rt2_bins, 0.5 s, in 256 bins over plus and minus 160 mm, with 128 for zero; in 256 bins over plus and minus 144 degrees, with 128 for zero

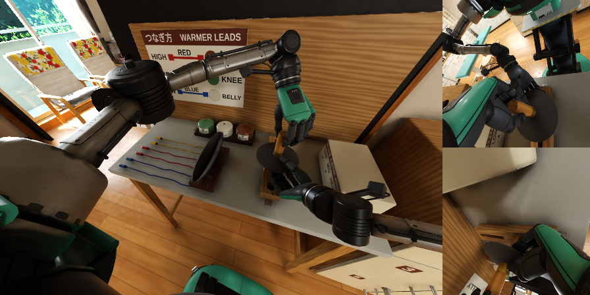R 471 -16 92, 77 64 3, 9 -6 -99, 12, tips 15 27 124, 22 53 126, 4 53 124, -12 49 121, -28 50 110. L 494 5 177, 3 -1 -100, 79 61 2, 20, tips 16 -29 124, 21 -66 126, 4 -63 125, -12 -58 121, -27 -61 109. Base. Camera 139 33 465, 64 30 -70, 38 -92 -5

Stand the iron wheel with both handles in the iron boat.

0 128 128 128 128 128 128 255 128 128 128 128 128 128 128 128 128 128 128 128 128 128 128 127 128 129 129 128 89 240 127 128 128 128 128 128 128 128 128 128 128 128 128 128 128 128 128 128
